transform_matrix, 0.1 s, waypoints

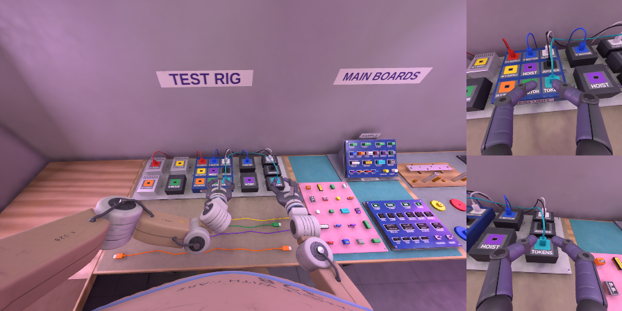R 460 -205 918, 93 2 -38, 4 -100 4, 24, tips 0 -20 146, 0 20 147. L 456 53 918, 84 2 -54, -1 -100 -6, 24, tips 0 21 146, 0 -20 147. Base. Head 0 48. Camera 93 -1 1489, 67 0 -75, 0 -100 0
right matrix: 0.377 0.039 0.925 0.460 0.051 -0.998 0.022 -0.205 0.925 0.039 -0.378 0.918; gripper: 0.024; thumb: 0.000 -0.020 0.146; index: 0.000 0.020 0.147
left matrix: 0.536 -0.014 0.844 0.456 -0.056 -0.998 0.019 0.053 0.843 -0.057 -0.536 0.918; gripper: 0.024; thumb: 0.000 0.021 0.146; index: 0.000 -0.020 0.147
base: 0.000 0.000 0.000
head: 0.002 0.839

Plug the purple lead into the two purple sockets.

right matrix: 0.451 0.140 0.881 0.456 0.196 -0.979 0.056 -0.204 0.871 0.147 -0.470 0.921; gripper: 0.022; thumb: 0.000 -0.019 0.146; index: 0.000 0.019 0.146
left matrix: 0.647 -0.175 0.743 0.438 -0.298 -0.954 0.034 0.115 0.702 -0.243 -0.669 0.918
head: 0.007 0.838
